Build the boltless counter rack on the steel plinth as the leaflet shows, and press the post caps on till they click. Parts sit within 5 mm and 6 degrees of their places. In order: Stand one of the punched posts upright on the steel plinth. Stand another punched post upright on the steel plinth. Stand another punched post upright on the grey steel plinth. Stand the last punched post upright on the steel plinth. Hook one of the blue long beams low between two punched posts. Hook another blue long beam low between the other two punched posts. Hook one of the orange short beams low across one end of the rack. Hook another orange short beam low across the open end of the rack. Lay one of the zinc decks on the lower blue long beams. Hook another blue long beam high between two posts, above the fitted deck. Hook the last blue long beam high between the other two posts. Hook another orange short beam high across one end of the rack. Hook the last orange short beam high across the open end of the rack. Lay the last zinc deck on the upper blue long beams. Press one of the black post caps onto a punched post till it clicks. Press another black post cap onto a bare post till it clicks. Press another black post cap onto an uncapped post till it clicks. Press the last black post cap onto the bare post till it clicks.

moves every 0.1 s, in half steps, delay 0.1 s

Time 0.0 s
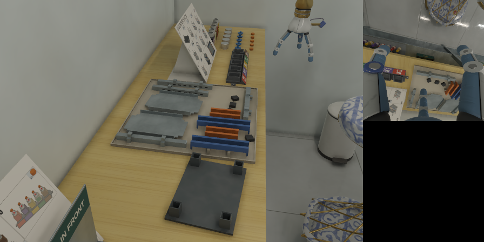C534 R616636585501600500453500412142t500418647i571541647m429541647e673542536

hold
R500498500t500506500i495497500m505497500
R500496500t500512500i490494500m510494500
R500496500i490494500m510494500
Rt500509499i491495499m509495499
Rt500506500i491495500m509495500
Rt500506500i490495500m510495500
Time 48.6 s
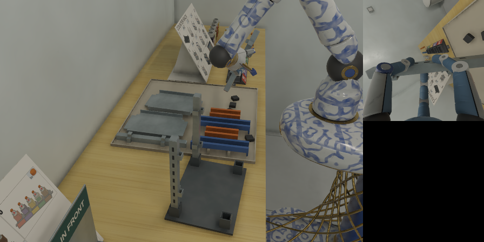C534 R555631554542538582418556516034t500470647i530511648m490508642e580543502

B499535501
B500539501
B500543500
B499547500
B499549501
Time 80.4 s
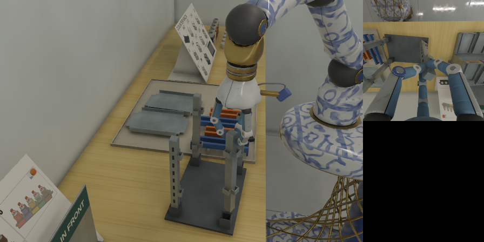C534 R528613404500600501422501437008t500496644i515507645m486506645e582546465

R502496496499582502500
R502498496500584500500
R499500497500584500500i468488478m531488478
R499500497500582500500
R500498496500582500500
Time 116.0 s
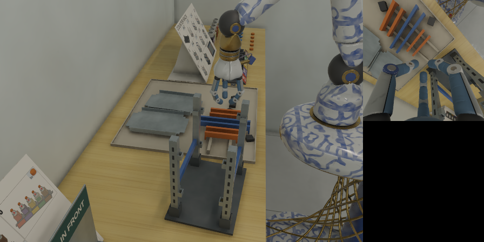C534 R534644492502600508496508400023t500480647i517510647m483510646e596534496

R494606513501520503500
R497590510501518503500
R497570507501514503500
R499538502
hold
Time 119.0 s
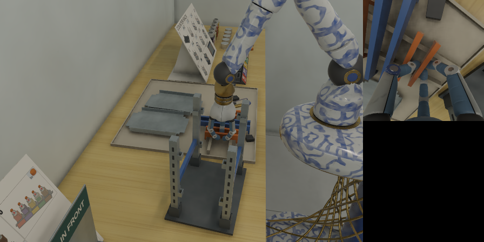C534 R533678496502600508480509402013t500483647i513508646m491506647e575546497

Rt500510496i490494495m509494494
Rt500518491i481489488m518489487
Rt500523487i475485482m524485480
Ri482487486m520484483
Ri481487485
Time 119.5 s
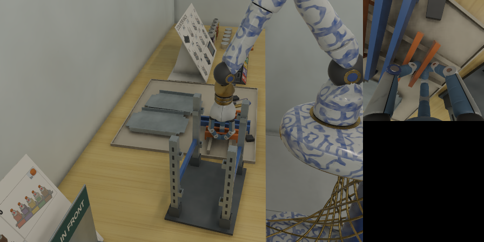C534 R533678496502600508480509402004t500486646i506506644m496506645e575546497

Ri481487485m521485482
hold
R500496500
R500486500
R500472500
R500452500
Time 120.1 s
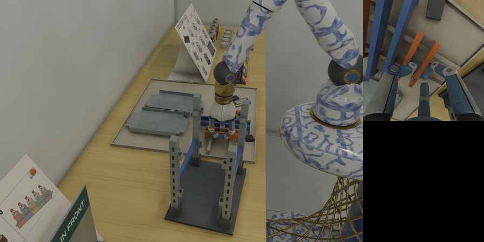C534 R533676496502600508480509402004t500486646i506506644m496506645e577544497

R498434499500504500500
R499420497500516500500
R499410493500534500500
R497406488498552499500
R496406485498564499500
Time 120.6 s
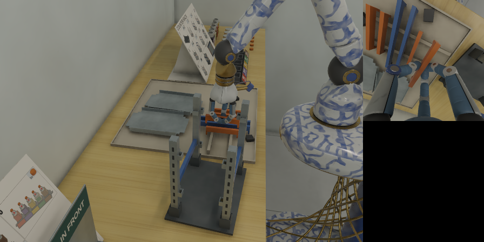C534 R533655495503600508463509408004t500486646i506506644m496506645e592536495

R496408485499570497500
R495406482501572498500
R494406484500572500500
R496406485498570499500
R495408482498570499500
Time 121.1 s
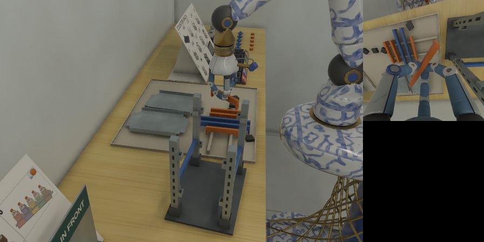C534 R532630491506600505414508450004t500486646i506506643m496506645e602532492

R493416477501572498500
R491428467501572498500
R489442457498572499500
R487460443498572499500
R484474432500570500500
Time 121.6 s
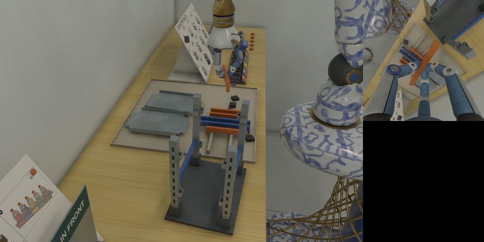C534 R530610482508600500401508515004t500486646i506506643m496506645e604531490

R480486422500570500500
R480496413498570499500
R480500408497570501500
R479500406499570502500
R478500398499570502500
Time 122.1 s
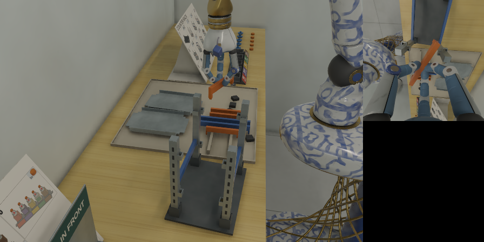C534 R524607458506600495431507572004t500486646i506506643m496506645e597534485

R476500393499568502500
R475500390497562501500
R473500390497556501500
R475500390499554502500
R475502390499554502500
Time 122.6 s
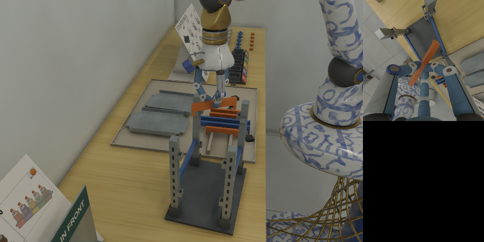C534 R517607429502600493483507598004t500486646i506506643m496506645e586541471

R476508389499556502500
R474520397499556502500
R482554427497540501500
R491590463497522501500
R497606488
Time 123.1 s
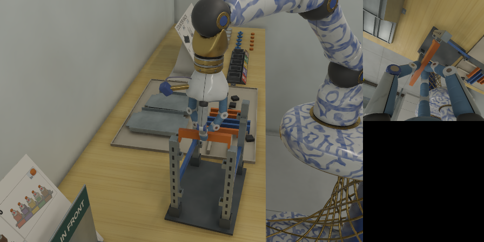C534 R511616404499600494528506596004t500486646i506506643m496506644e577553457

R497612496499502502500
R497614501
R498610504
R500594504
R501572503
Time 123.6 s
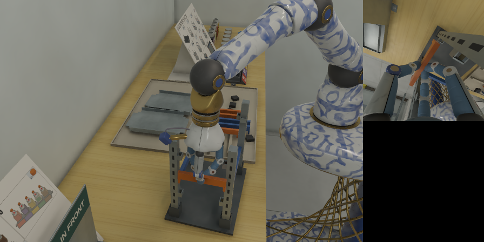C534 R511646403499600494530507595004t500486646i506506643m496506644e574559453

R501540503
hold
hold
hold
hold
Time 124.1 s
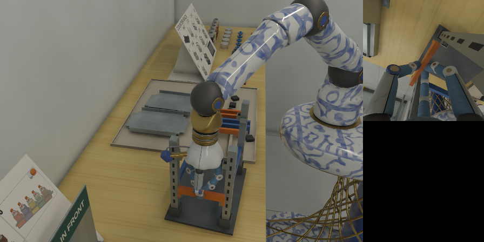C534 R511653403498600493530507595004t500486646i506506643m496506644e573560453

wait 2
R500498504502508501500
R502498510503516499500
R503496512503520499500
R501496512503520499500
R497498510503516499500
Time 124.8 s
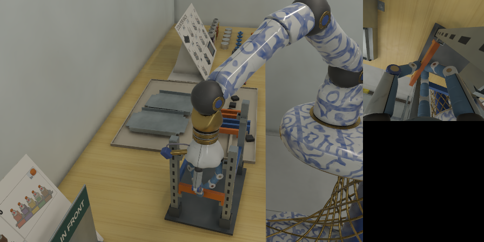C534 R511653406498600495541505591004t500486646i506506643m496506644e574559452

R496498509503510499500
R495500511503498499500
R499500511501488498500
R501500512500484500500
R501502512500482500500
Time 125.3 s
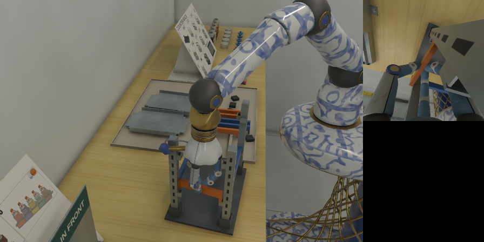C534 R510653408499600497541504591004t500486646i506506643m496506644e574559453

R503506508500484500500
R503510504500490500500
R504514502
R502518501500498500500
R500518500
